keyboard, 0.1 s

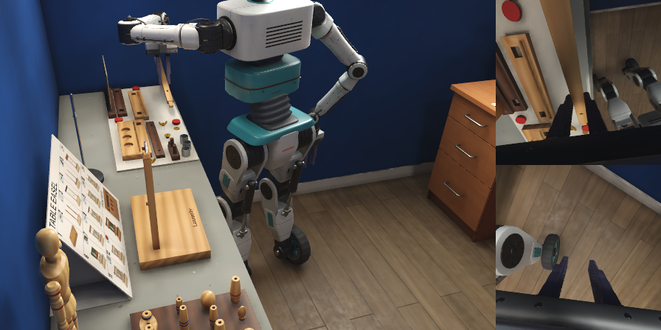R 328 1242 1972, 0 100 0, 79 0 61, 42. L -337 819 1934, 7 96 -28, 94 2 33, 23. Base. Camera 1728, 1 54 84, 100 -3 0

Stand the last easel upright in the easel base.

L> a3 r10 w4 i4 j2 x23
